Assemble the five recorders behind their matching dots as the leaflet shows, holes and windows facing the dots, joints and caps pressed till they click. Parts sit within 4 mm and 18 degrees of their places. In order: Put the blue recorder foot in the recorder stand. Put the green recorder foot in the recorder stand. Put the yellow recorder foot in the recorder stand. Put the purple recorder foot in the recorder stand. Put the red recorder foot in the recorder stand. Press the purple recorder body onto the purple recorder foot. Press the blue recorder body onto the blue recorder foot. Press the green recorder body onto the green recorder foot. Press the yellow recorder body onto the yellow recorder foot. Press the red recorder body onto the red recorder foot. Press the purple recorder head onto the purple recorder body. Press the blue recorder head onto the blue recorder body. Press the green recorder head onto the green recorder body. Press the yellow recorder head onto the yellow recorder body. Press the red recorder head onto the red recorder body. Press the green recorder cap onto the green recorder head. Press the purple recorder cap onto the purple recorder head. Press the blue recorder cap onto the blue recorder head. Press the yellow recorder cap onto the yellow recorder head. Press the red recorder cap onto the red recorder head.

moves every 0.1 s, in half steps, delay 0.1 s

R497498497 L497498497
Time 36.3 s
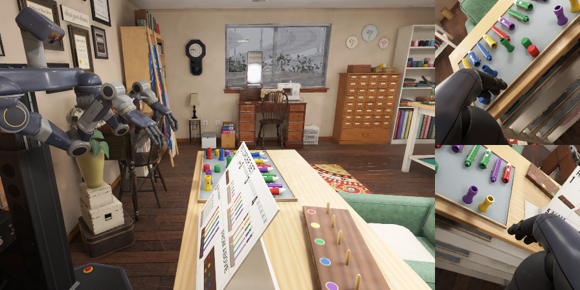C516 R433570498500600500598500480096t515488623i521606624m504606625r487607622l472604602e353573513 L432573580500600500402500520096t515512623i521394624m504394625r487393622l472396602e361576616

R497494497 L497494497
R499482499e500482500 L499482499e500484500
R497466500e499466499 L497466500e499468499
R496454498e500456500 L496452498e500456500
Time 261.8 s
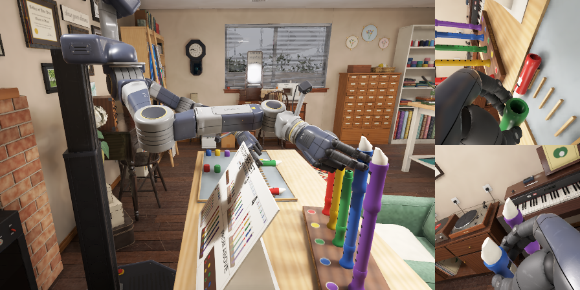C516 R579546384589541481480498402026t515525624i524566626m506566626r490543556l478542551e463532405 L545595511564576501503496600021t516471624i524434625m506435625r490458556l478458551e459548591

R491494503t500490500i500511500m500512500r500498504l500500503 L518484469533514471500
R479482507t500487500i500515500m500515500r500499504l500499503 L518488466533514471500e529468458
R464468512r500498507l501498506 L518490466535514470500
R451464527503500503500t500495500e476490484 L518490466535514470500t500477492i499510497m499513494r500499499
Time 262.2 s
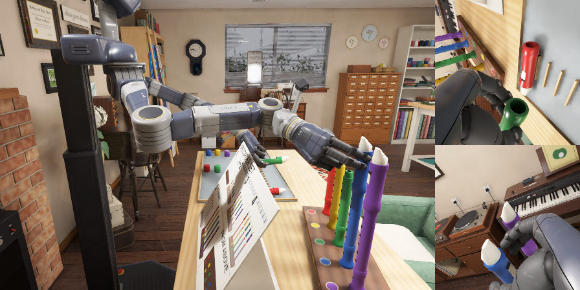C516 R576544385589541481480498402050t515514625i524579626m506580626r490541559l478541554e461532404 L550591504580559511510470595021t516471624i524434625m506435625r490458556l478458551e465542584

R447470548507498507500r500500503l500500503e480486485 L519492468535512472500t501474491i499512497m499514494
R462490573514492517500r500500502l500500502e499488496 L519494468535512472500t501472489i498513496m499515493
R481510590521488527500r500500502e524488508 L519494468533514471500
R494522600523488533500e541486516 L518496472530514474500t502472489
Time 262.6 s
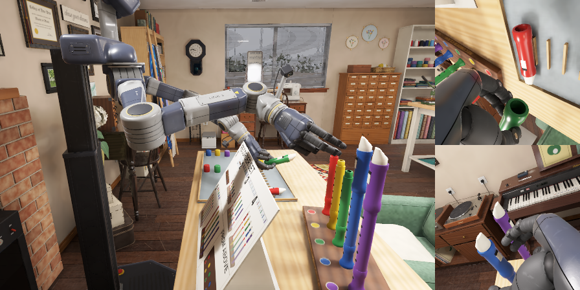C516 R567540397586550488484505401056t515511625i524582626m506582626r490540564l478540558e457530401 L555589496592536515509444582021t514470624i524435625m506435625r490457556l478458551e469537572

R498528602523488533500r500500501l501500501e548490524 L516496476526510478500
R499528600523486533500e549492528 L513494479517508483500t502475491i499511497m500514494
R499528598523486533500e552488531 L509494483512506489500t501479493i499509497m500512495
R499528595523488533500 Lt501481493m500511495
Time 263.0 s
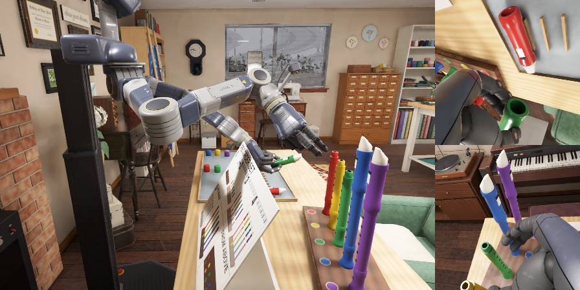C516 R567548420571570507490519402056t515511625i524582626m506582626r490540566l479539559e467528405 L559588490597520512505429571021t514470624i523435625m505435625r490457556l478458551e469535562

R499530595523488533500
R504530596523486533500 L497498503t501480494i499508498
R504532596523486533500e550496549
R502534595523488533500e548494553
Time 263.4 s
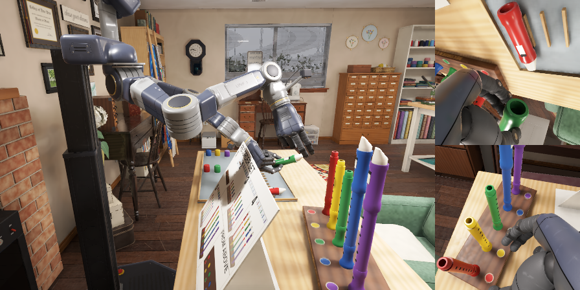C516 R567555441550583527493534406056t515511625i524582626m506582626r490540566l479539560e478527414 L560587490598518512505428570021t514471624i523435625m506435625r490457556l478458551e469535560

R502534592523488533500e548496559
R504536593523488533500e547498566
R505536592523488530500e545498570
R504536582521488527500e538498569
